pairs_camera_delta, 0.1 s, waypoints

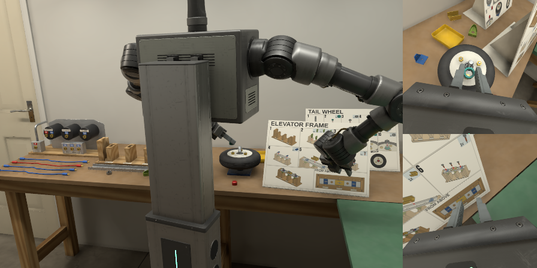R 551 145 1354, 54 53 66, 70 16 -70, 30. L 144 32 1662, 76 55 36, 26 25 -93, 24. Base. Camera 1444, -5 -96 -27

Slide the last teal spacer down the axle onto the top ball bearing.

R: position x=+0 y=-1 z=+0 rotation rx=-0.1 ry=-0.2 rz=-0.4 | L: position x=+4 y=+2 z=-1 rotation rx=+0.2 ry=-0.7 rz=-0.2 grip=-23 | base forward=+0 left=+0 turn_left=+0.0
